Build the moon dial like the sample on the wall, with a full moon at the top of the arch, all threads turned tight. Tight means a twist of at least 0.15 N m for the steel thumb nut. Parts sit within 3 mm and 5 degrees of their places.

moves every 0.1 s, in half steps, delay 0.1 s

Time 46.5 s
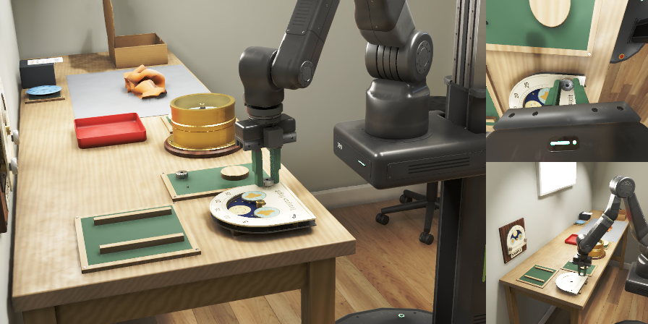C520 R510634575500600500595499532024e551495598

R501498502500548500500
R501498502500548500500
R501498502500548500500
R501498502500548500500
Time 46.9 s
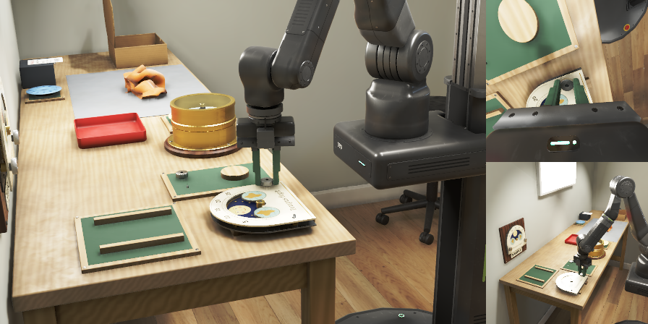C520 R510634575500600500600500493024e551495598

R501498502500548500500
R501498502500546500500
R501500502501530502500
R501500502501510502517
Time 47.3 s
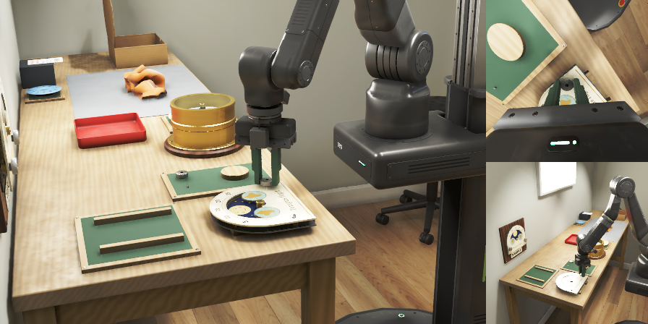C520 R510634575501600500592499460025e551495598

hold
R501500502498500501500
hold
R501498502500500500500
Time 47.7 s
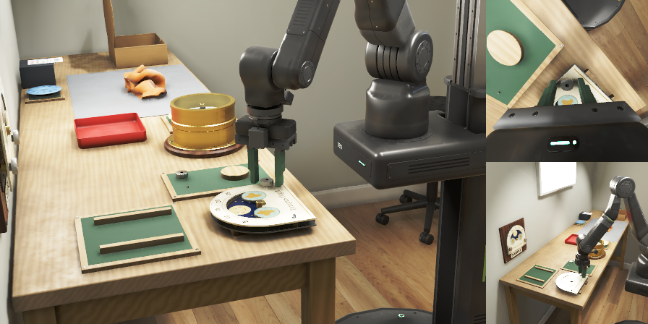C520 R510634575500600500590500456042e551495598

hold
hold
R503486501
R500474504500494500500
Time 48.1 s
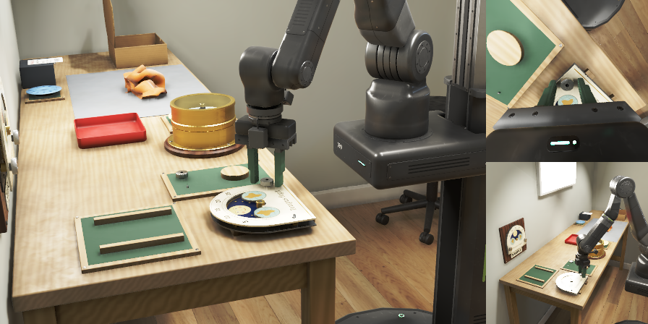C520 R510634575500600500590500456042e551495598

R483470513500470500500
R464474524500440500500
R445484536500414500500
R434494545500400500500
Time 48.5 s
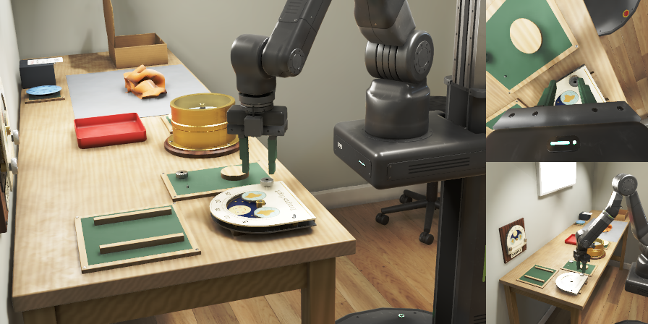C520 R505628578500600500599500485042e552493602

R426500548500394500500
R425500550500394500500
R427498549500394500500
R427498549500392500500
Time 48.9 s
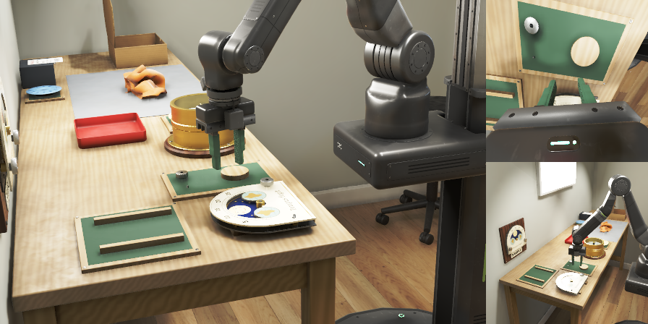C520 R489628588501600500581500558042e543495607

R426500548501392502500
R428502547501392502500
R437504541501392502500
R447506535500396500500
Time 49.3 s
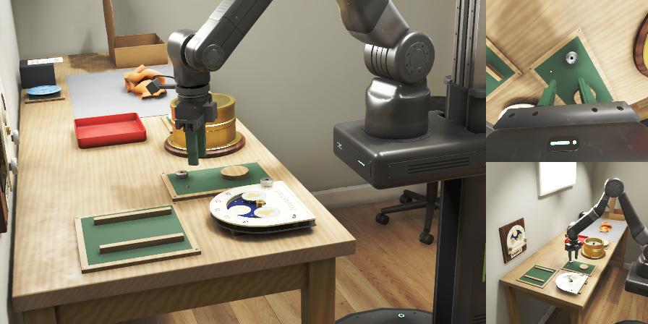C520 R473628598500600500515500599042e533498611

R463508525500416500500
R478508515501438502500
R490504508501466502500
hold
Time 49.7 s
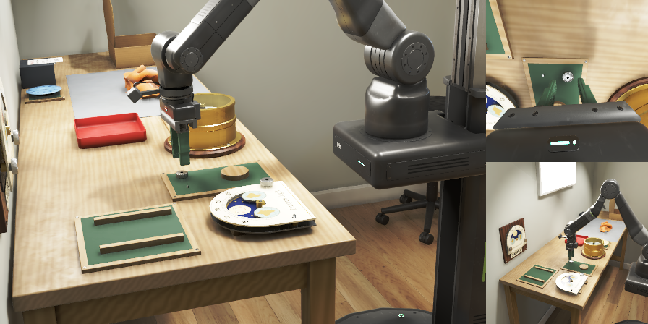C520 R466630602500600500460500592042e527502613

hold
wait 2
R503512501
R503524501
R503530501
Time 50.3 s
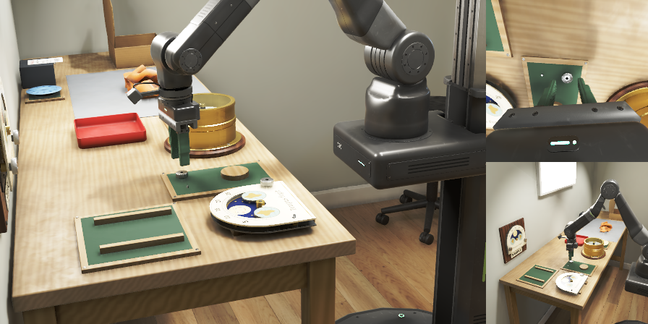C520 R466631603500600500459500591042e526503613

R501528502
R503522501
R503512501
R502504499
